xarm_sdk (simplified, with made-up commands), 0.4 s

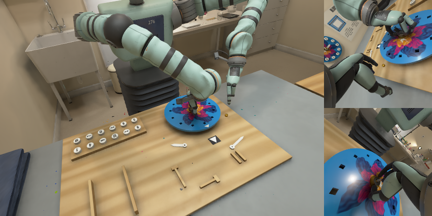R 461 40 39, -1 0 -100, -95 31 1, 17, tips 14 19 91, 14 60 91, 6 37 62. L 490 192 69, 0 0 -100, -77 64 0, 48, tips 13 2 103, 12 -80 105, 5 -37 62. Base. Camera 915 -239 480, -74 25 -62, 40 91 -10
right.set_servo_cartesian([461.0, 40.1, 39.0, 179.6, -0.1, -108.2])
right.set_gripper_position(177)
right.move_thumb(13.6, 18.8, 90.9)
right.move_index(13.9, 59.6, 91.2)
right.move_middle(5.6, 36.7, 61.8)
left.set_servo_cartesian([490.3, 191.5, 68.6, -180.0, 0.2, -129.7])
left.set_gripper_position(506)
left.move_thumb(12.8, 2.2, 103.4)
left.move_index(12.4, -80.3, 104.5)
left.move_middle(4.7, -36.5, 62.3)
base.move(0.0, 0.0, 0.0)

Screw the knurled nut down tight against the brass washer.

right.set_servo_cartesian([461.5, 40.4, 38.8, 179.9, 0.0, -114.0])
right.set_gripper_position(102)
right.move_thumb(14.4, 22.0, 90.3)
right.move_index(15.1, 53.7, 91.8)
right.move_middle(5.6, 36.7, 61.4)
left.set_servo_cartesian([490.3, 191.8, 68.5, -180.0, 0.2, -129.7])
left.set_gripper_position(504)
left.move_thumb(13.0, 2.2, 103.8)
left.move_index(12.9, -80.4, 104.6)
left.move_middle(4.7, -36.5, 62.2)
base.move(-0.1, 0.0, 0.0)
